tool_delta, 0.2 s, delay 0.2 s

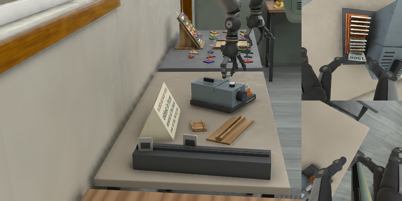R 528 511 2248, 0 100 0, 95 0 32, 27, tips 0 -23 145, 23 99 132, 0 21 147, -23 103 129. L 343 585 1950, -7 99 -8, -66 -11 -74, 44, tips 0 45 145, 23 -103 128, 0 -16 146, -23 -103 128. Base. Camera 702, -2 34 94, 100 6 0

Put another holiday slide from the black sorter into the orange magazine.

R500500500500500500501t500500500i500503498m500500500r500500500 L505500511499500500485t500494500i500500500m500507498r500500500 B500500500
